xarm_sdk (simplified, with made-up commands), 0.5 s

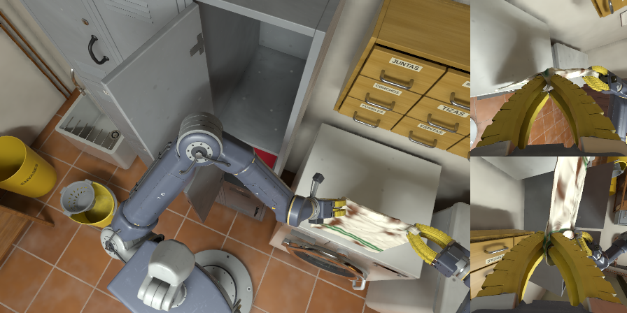R 606 -469 1218, 25 90 -35, -96 28 4, 0. L 533 -247 1228, 62 -53 -58, 13 -66 74, 0. Camera 131 -128 2229, 31 25 -92, 60 -80 -1
right.set_servo_cartesian([606.2, -469.0, 1218.5, 174.3, 69.2, -111.6])
right.set_gripper_position(2)
left.set_servo_cartesian([533.2, -247.3, 1228.2, 128.0, -20.1, 34.5])
left.set_gripper_position(0)

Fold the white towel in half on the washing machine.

right.set_servo_cartesian([669.9, -445.5, 1172.2, 171.4, 66.2, -118.6])
left.set_servo_cartesian([593.3, -224.9, 1178.0, 131.1, -23.3, 36.7])
left.set_gripper_position(1)
